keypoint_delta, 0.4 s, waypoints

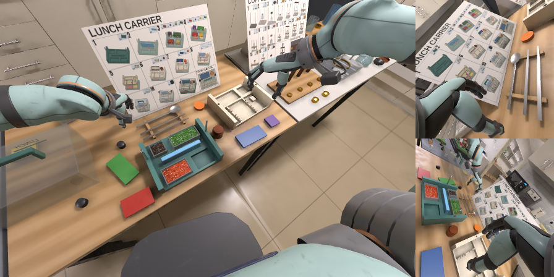R 172 294 330, 0 100 0, -90 0 44, 56, tips 12 5 105, 18 73 106, 3 73 105. L -240 417 321, -9 100 2, -2 2 -100, 63, tips 13 -1 105, 17 -77 105, 4 -77 105. Base. Camera 506, 5 86 50, 100 -6 0

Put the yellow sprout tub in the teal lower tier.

R499500500497500502505500498t500500500i499500500m500500500 L348499524449496517531501504t500500500i500500500m500500500 B500500500
